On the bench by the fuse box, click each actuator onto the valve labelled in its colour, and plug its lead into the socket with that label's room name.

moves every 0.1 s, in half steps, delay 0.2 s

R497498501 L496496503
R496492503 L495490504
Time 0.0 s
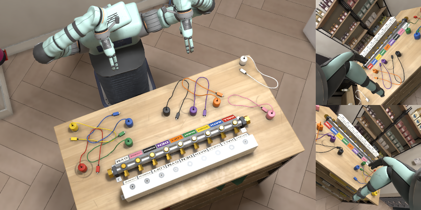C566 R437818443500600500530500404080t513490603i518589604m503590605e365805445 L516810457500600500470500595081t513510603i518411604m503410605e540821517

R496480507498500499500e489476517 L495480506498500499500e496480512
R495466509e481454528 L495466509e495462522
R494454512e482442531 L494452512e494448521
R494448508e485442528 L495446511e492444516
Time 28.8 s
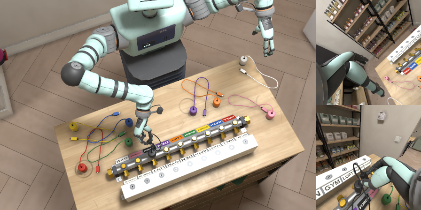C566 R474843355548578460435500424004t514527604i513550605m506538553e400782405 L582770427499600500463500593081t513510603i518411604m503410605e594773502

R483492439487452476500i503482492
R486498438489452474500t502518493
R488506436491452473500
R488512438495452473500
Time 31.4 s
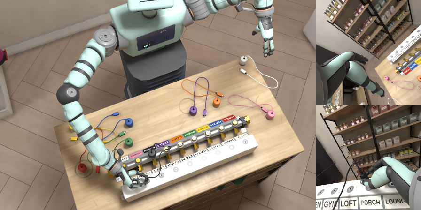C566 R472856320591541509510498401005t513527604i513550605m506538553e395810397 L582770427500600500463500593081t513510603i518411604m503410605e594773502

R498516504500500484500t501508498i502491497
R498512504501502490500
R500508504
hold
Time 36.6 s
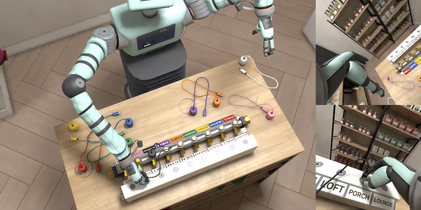C566 R472861321547587487515477404003t515529603i513550605m506538553e405793398 L582770428499600500463500593081t513510603i518411604m503410605e594773502

R498512500500500500500
Rt496514495i504479491
hold
R500512500
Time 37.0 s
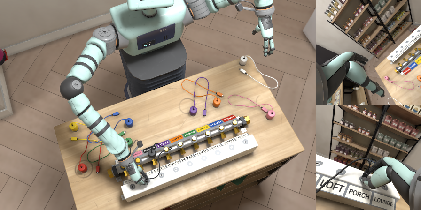C566 R472862321547587485514476404002t516530603i513551605m506538553e402797397 L582770428499600500463500593081t513510603i518411604m503410605e594773502

R502508502508498501500
R500498500512498501500
R498492498508500501500t495513496i504478491
R500490500t495514495i504478490
hold
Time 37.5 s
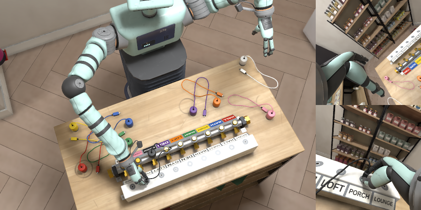C566 R472861321547588490515481403003t515529603i513551605m506538553e408791398 L582770427500600500463500593081t513510603i518411604m503410605e594773502

Rt496517493i503480491
hold
hold
hold
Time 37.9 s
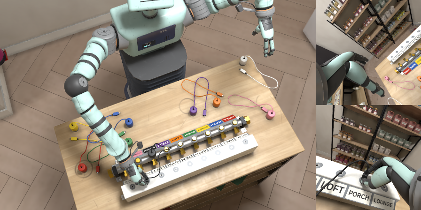C566 R472861320547588491515482403004t513527604i516549605m506538553e408790398 L582770427500600500463500593081t513510603i518411604m503410605e594773502

Rt500518494i500482492
Rt500513496i499485494
R498498502t500505499i499495499
R498502502t500499500i501500500
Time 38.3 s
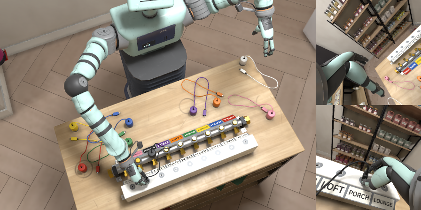C566 R472861321547588491515482403004t512527604i516549605m506538553e408790398 L582770427500600500463500593081t513510603i518411604m503410605e594773502

Ri503501500
R496500501t500498500i502501500
R494494501t500498500i501502500
R490488501t500494500i500506500m500500501
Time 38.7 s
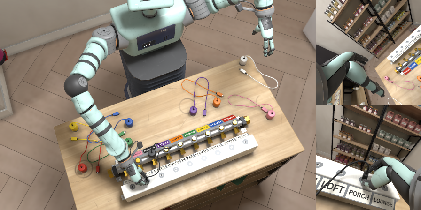C566 R472861321547588491515482403006t512526604i516552606m506538553e408791398 L582770427500600500463500593081t513510603i518411604m503410605e594773502

R478478501t500492500i498509499m500499504
R470468500t501494500i497508499m500498506
R468468498i497505500m500499506e513470512
R470470498m500500505e499482510
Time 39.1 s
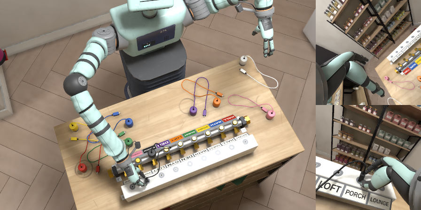C566 R468858320547588491515482403016t512519604i516558605m506537555e408786400 L582770427500600500463500593081t513510603i518411604m503410605e594773502

R470474498m500500504e487492508
R472478497i499500500e483498506
R478482497500500498500
R488488499
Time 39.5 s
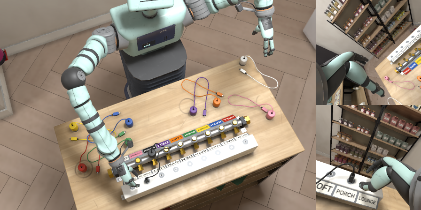C566 R462853319547588491515481403019t513518604i513562606m505536561e407783402 L582770427500600500463500593081t513510603i518411604m503410605e594773502

R496494501
hold
hold
hold
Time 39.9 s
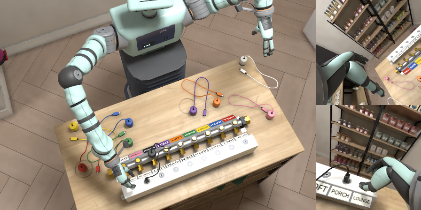C566 R459851318548587491515482403019t513518604i513562605m506536562e404783403 L582770427500600500463500593081t513510603i518411604m503410605e594773502

hold
Rt500499500i500501500
Rt500494501i501507501m499501508
Rt500484502i503517501m499508525
Rt500478500i505520500m499531539
Rt500478498i503518498m500549533
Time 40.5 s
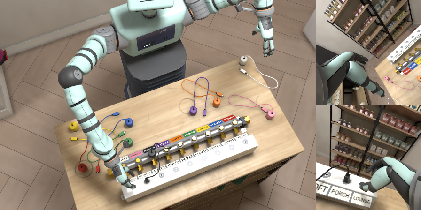C566 R459851318548587491515482403029t512511605i514570607m504537572e404783403 L582770427500600500463500593081t513510603i518411604m503410605e594773502

Ri502512497m501544517
Ri503506498m501527503
hold
Ri502501500m500504500
